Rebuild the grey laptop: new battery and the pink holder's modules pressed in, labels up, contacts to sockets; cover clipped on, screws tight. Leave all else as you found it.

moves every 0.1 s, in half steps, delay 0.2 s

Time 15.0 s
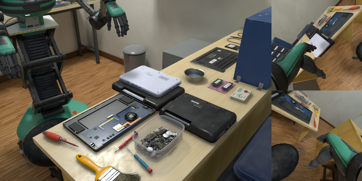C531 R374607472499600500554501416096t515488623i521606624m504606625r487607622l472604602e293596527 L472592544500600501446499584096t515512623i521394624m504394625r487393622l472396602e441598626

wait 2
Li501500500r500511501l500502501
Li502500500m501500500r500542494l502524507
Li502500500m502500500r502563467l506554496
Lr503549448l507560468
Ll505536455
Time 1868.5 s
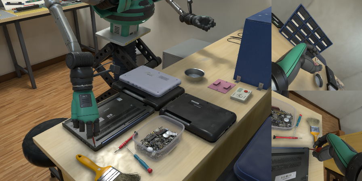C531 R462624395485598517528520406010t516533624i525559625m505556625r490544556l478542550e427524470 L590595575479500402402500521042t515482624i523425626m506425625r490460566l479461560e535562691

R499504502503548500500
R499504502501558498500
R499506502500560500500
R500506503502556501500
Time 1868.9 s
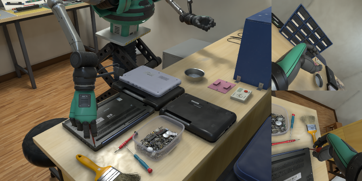C531 R462624395490597520503521402010t515533624i525559625m505557625r490544556l478542550e429523469 L590595575479500402402500521042t515482624i523425626m506425625r490460566l479461560e535562691

R502504501502536501500
Ri497490497m501495498
hold
hold
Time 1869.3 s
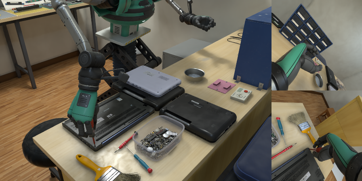C531 R462624395497597522472520406010t515533624i525559625m505556625r490544556l478542550e431524467 L590595575479500402402500521042t515482624i523425626m506425625r490460566l479461560e535562691

R499506502500508500500
R499506502500522500500
R500504500502540501500
R500504500503556500500
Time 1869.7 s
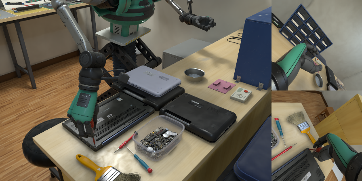C531 R462624395498598522468520407010t515533624i524558625m506557625r490544556l478542550e431525467 L590594575479500402402500521042t515482624i523425626m506425625r490460566l479461560e535562691

R502504501501562498500
R500506503500560500500
R500506503502544501500
R500504500502522501500
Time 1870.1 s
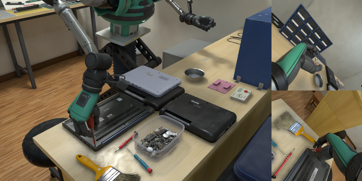C531 R462624395507597521435520427010t515533624i524558625m506557625r490544556l478542550e432529465 L590594575479500402402500521042t515482624i523425626m506425625r490460566l479461560e535562691

hold
hold
hold
R499506502500508500500t502517495
R499506502500524500500
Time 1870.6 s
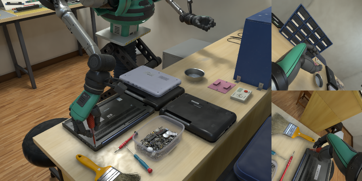C531 R462624395509597520425520437010t515533624i524558625m506557625r490544556l478542550e433532464 L590595575479500402402500521042t515482624i523425626m506425625r490460566l479461560e535562691

R500504503501540498500
R500504503501554498500
R500504503502562501500
R500504503502560501500
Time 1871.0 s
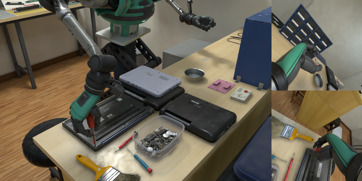C531 R462624396513597518416520449010t516532624i524558625m506557625r490544556l478542550e433535463 L590595575479500402402500521042t515482624i523425626m506425625r490460566l479461560e535562691

R500506503500546500500
R499504502
hold
R500506500503502500500
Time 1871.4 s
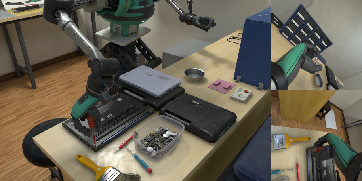C531 R462624396519598512403520486010t516532624i524558625m506556625r490544556l478542550e434544462 L590595575479500402402500521042t515482624i523425626m506425625r490460566l479461560e535562691

hold
R500504500500500500500
hold
hold
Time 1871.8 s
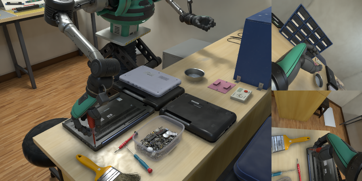C531 R462624396519597512403521489010t516532624i524558625m506556625r490544556l478542550e434546461 L590595575479500402402500521042t515482624i523425626m506425625r490460566l479461560e535562691

hold
R499504502500508500500
R499504502500524500500
R500504503500540500500
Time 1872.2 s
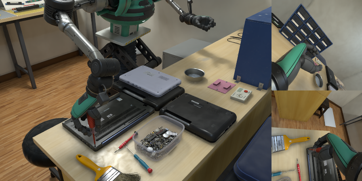C531 R462624396519597512403520489010t516532624i524558625m506556625r490544556l478542550e434545462 L590595575479500402402500521042t515482624i523425626m506425625r490460566l479461560e535562691

R500504503503554500500
R500504503503562500500
R500506503502560501500
R500506503500546500500
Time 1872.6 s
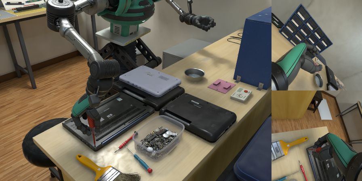C531 R462624396522597506403521514010t516532624i524558625m506556625r490544556l478542550e435552461 L590594575479500402402500521042t515482624i523425626m506425625r490460566l479461560e535562691

hold
R499504502502506501500
hold
hold
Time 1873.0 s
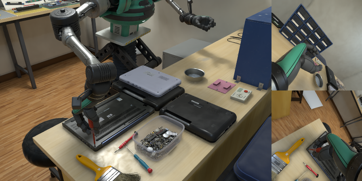C531 R463624397523597499412521544010t516532624i524558625m506556625r490544556l478542550e438559461 L590595575479500402402500521042t515482624i523425626m506425625r490460566l479461560e535562691

hold
R500504500500508500500
R500504500500524500500
R502504501500542500500
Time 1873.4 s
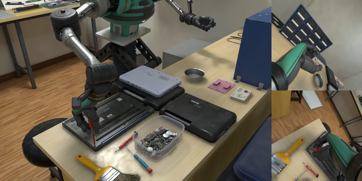C531 R463624397522597500412520544010t516532624i524558625m506556625r490544556l478542550e438559461 L590595575479500402402500521042t515482624i523425626m506425625r490460566l479461560e535562691

R503504500500556500500
R503504500500560500500
R503504500500560500500
R501504498500546500500
